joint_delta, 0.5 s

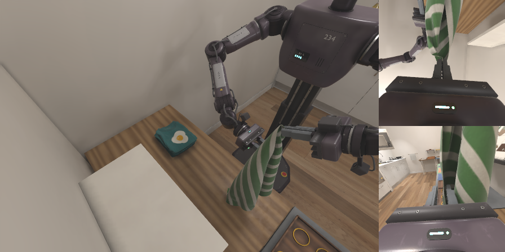R joints 65 29 -94 83 -1 33 63, 525 129 1151, 2 100 -9, 100 -2 0, 22. L joints 123 55 -123 88 -23 57 -104, 579 148 1343, 7 -86 -50, 100 9 0, 2. Torso joints 907. Base. Camera 974 215 1725, -42 -51 -75, -75 66 -3

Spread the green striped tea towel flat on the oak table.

R482478473453532524492500 L501500500499500501500498 T499 B500500500
